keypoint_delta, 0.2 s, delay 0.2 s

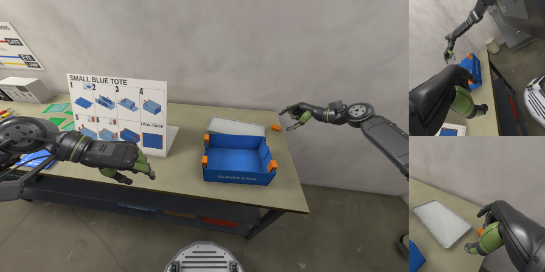R 360 408 490, -57 81 14, -8 -22 97, 46, tips 15 6 125, 15 91 126, 6 44 75, -10 40 66, -21 39 59. L -171 352 184, 25 97 1, -96 25 -8, 34, tips 15 -13 124, 15 -81 125, 7 -44 74, -10 -40 66, -21 -39 60. Base. Head 0 46. Camera 521, 0 72 70, 100 0 0

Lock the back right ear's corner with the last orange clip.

R516515515472480537505492516t500508499i500489500m500500499r500500500l500500500 L500500500495501500504499500t500501500i500499500m500500500r500500500l500500500 B500500500
